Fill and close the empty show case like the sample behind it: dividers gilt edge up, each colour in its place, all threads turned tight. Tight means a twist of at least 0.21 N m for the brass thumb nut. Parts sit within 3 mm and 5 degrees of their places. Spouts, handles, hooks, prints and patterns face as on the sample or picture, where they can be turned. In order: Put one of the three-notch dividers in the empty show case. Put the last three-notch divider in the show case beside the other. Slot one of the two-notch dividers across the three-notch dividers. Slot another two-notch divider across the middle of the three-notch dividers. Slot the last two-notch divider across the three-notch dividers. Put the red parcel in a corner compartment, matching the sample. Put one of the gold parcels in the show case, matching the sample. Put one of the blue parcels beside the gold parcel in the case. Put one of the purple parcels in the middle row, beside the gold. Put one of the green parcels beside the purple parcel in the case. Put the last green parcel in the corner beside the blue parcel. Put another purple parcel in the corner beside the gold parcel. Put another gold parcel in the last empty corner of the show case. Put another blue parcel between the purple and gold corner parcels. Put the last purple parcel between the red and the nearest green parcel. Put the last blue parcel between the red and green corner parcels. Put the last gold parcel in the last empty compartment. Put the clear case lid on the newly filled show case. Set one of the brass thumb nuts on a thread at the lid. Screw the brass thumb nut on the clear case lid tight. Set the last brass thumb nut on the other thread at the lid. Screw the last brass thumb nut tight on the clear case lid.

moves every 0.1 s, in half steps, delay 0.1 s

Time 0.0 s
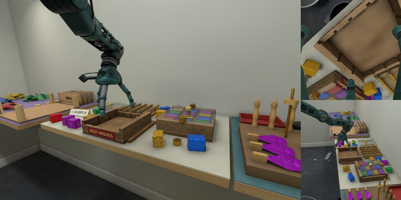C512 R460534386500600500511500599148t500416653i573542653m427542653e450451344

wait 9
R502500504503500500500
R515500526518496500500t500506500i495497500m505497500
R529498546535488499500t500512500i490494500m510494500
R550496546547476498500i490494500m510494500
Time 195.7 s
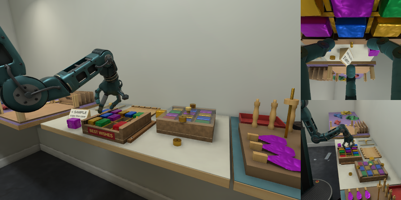C512 R441537414452582532419472448062t500460653i535520653m467519652e415512339

R478464494525550548500
R473474498521550552500
R470484498517548557500m498501500
R467492498513546559500
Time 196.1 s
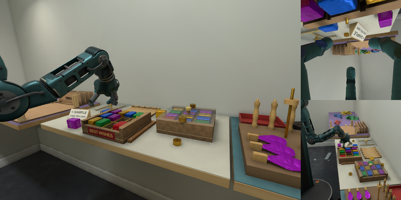C512 R435529414445550567420445476072t500455653i538522653m462522653e408514329

R467496498510544562500
R467496498506544563500
R467498498500544564500
R467500498496544563500
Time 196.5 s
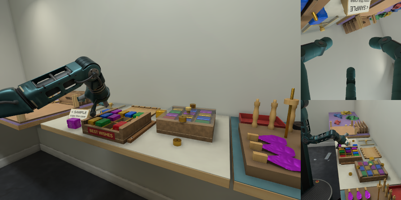C512 R429527414452525584444417493073t500455653i539522653m461522653e398515320

R467500501493542563500
R467500501490542563500
R469502499486542562500
R469502499482542561500
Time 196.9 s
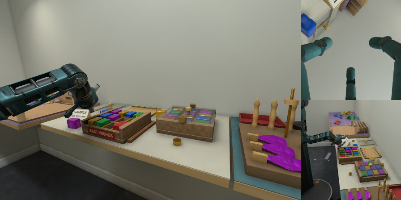C512 R422527414473513595488401510073t500455653i539522653m461522653e392514312

R467502501479542561500
R469502502476542558500
R470504501471542557500
R470504501467542556500
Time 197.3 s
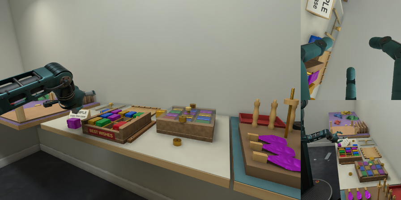C512 R416528415496522597536409522073t500455653i539522653m461522653e392513307

R470508503463542552500
R472512505458542548500
R473516503455542546500
R478520504452542543500
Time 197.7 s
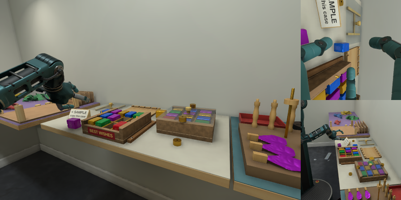C512 R410531415512551585574438526073t500455653i539522653m461522653e398514313

R480524504449544540500
R485530505447544533500
R490536505445542529500
R496528505458532521500
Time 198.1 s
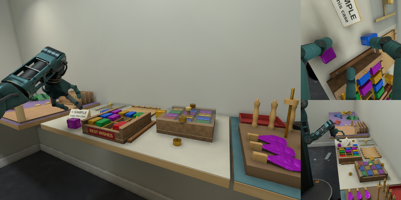C512 R406537415517582554594470516073t500455653i539522653m461522653e402514331

R499514502
R500504497495504503500
hold
hold
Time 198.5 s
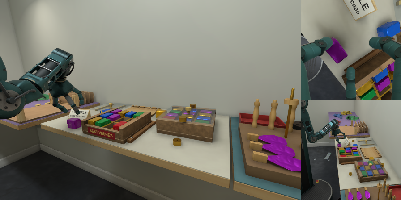C512 R405540415516590540597479509073t500455653i539522653m461522653e403514335

R502522501
R502542501501502498500
R503542500
R501530498t500503500i498499500m502499500
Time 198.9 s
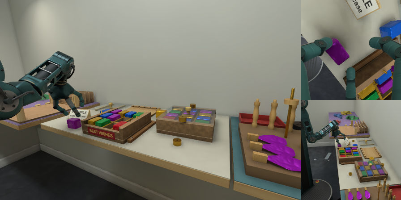C512 R406547415517590540597478508073t500455653i539522653m461522653e402514332

R501522498t500504499i495497499m505497499
R500518500t500502500i498499500m502499500
R500510500t500506500i495497500m506497500
hold
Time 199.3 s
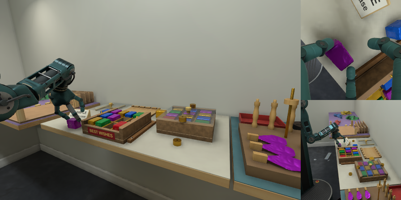C512 R406551415517590540597478508066t500458652i536521652m464521652e402514331

R500500500t500505500i496498500
Rt500501500i496498500m501500500
Ri496498500
Rt500504499i497498499m504498499
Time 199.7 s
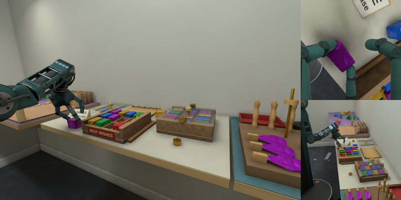C512 R406551415517590540597478508058t500462653i531518652m467519653e402514331

Rt500508498i493496498m510494497
Rt500512497i489493496m515491496
Rt500512497i489494496m515491495
R500498500t500513496i492495497m516491495
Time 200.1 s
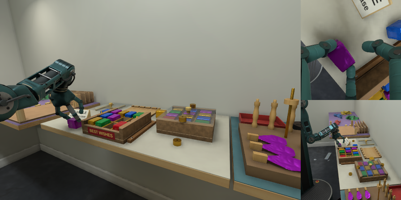C512 R406551415517590540597478508050t500463652i523513650m468518652e402514331

R500484500499502502500
R501466498497508503500t500513497
R512440495495522506500
R527418487494538510500
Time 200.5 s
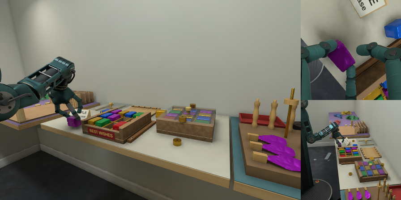C512 R406546414517591538598480504045t500464652i517510648m468518652e402514333

R551420472491554511500
R573434462488566511500i501500501m515491496
R586456456489574509500
R589474456492578506500t500511497i501501501m514492496
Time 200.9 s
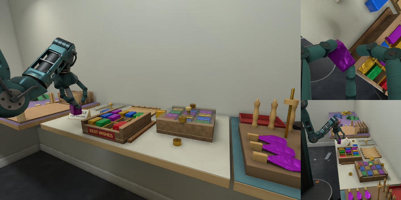C512 R419530408523595524592487464045t500464653i517510648m468518652e406513338

R589486453492578501500i501501501m514492496
R589494453493578496500t500510497i502501500m513493496
R590504451495578493500t500509497m512493496
R593512451496576489500t500509498i502501501
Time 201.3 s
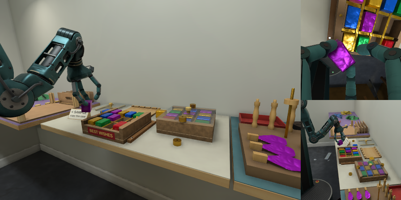C512 R441528395530595500551484416047t500464653i519511649m468518653e408513336

R594522449496570486500
R590534451498564485500t500512497i499499500m515492495
R568546464498548485500
R540550479498530487500
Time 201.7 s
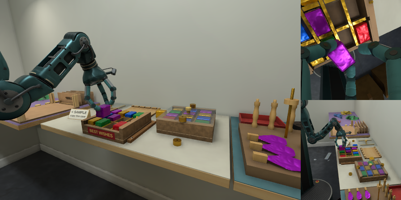C512 R459534385535592483506480402047t500464653i519511649m468518652e408514333

R516534490499514492500t500511497m514492496
hold
Rt500510497i501501500m512493496
hold
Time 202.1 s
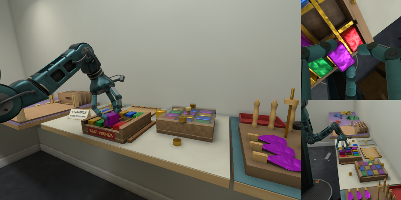C512 R461539384537591481499479402046t500464653i519511649m468518652e406514330

R500502500
R500504500500498500500
R498506499t500511497i499499500m514492496
R498508499500498500500t500512497
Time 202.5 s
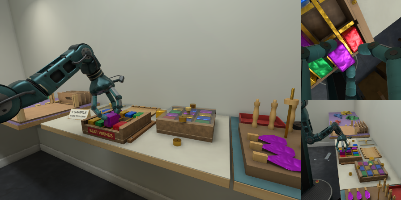C512 R461539384537591481500479402047t500464653i520511649m468518652e406514330

R500512500i498499499m515492495
R500518500
R500522500t500511497i500500499m514492496
R498522499
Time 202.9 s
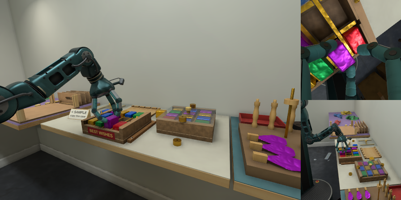C512 R461543384537591481500479402046t500464653i518510648m468518652e405514328

R500520500t500510497i501501501m513493496
R500518500
R500514500t500511497i500500501m514492496
R500508500
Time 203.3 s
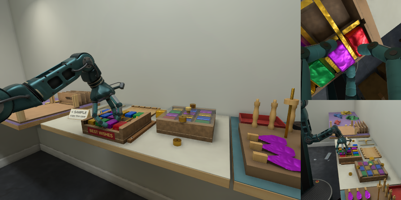C512 R461547384537591481500479402047t500464653i519511649m468518653e404514327

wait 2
Rt500506499m507496498
Rt500501500m500500501
Rt500499500i501501500m499500500
Rt500498500i502501500m499501500
Rt500498499i503502500m498501499
Rt500497500i503502501m498501500
Rt500494500i511506502m495503500
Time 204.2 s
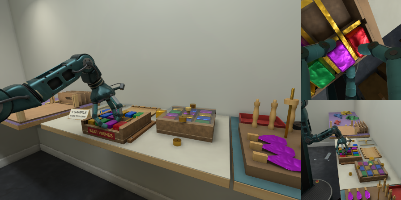C512 R461547384537591481501479402051t500461652i521512649m466520652e404514327

Rt500495500i513507503m495503500
Rt500495500i512507502m494503500
Rm496502500
R503488497500502500500i504502501
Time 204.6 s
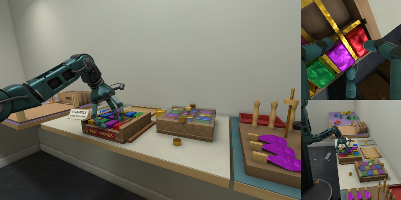C512 R461547384537591481501480402067t500456652i533519652m462522652e404514327

R505464491501508498500
R517442478504516493500t500501500m501499500
R531436455508524488500t500503500m503498500
R542444436509530487500i501500500
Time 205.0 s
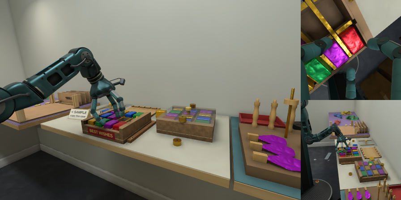C512 R465537378539590480489483402070t500456652i536521653m461522652e405514327

R550458424509534484500
R555472418509534484500
R557484417509530484500
R552492426507524485500
